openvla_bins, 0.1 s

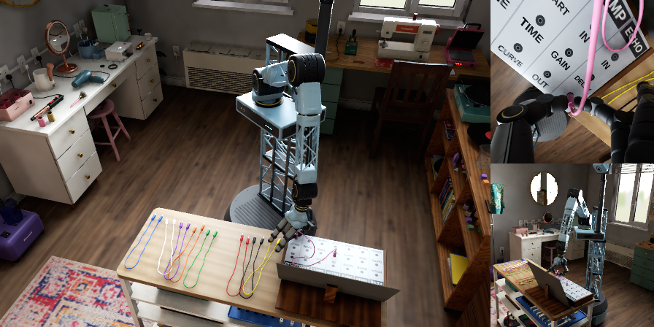R 224 322 1721, -5 79 61, -87 26 -41, 6, tips 0 -18 157, 30 115 165, 0 11 159, -30 113 167. Base. Camera 1410, 0 -77 -63

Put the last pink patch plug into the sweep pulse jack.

129 126 126 128 128 128 0 128 128 128 128 126 129 128 128 128 128 125 130 128 128 128
